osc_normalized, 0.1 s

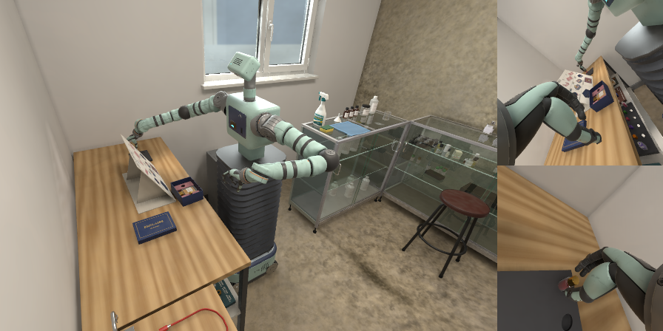R 549 -598 60, 0 0 -100, 70 -71 0, 34, tips 13 16 105, 18 62 106, 3 62 105. L 277 308 232, 11 -32 -94, -31 89 -34, 33, tips 12 0 104, 16 -27 85, 1 -64 103. Base. Camera 712 1080 864, -48 -71 -51, -84 53 5

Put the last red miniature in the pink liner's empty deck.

[0.000, 0.001, -0.004, 0.000, 0.000, 0.000, 0.16, 0.000, 0.000, 0.000, 0.000, 0.000, 0.000, 0.000, 0.000, 0.000, 0.000, 0.000, 0.000, 0.000, 0.000, 0.000, 0.19, 0.000, 0.000, 0.000, 0.000, 0.000, 0.000, 0.000, 0.000, 0.000, 0.000, 0.000, 0.000]
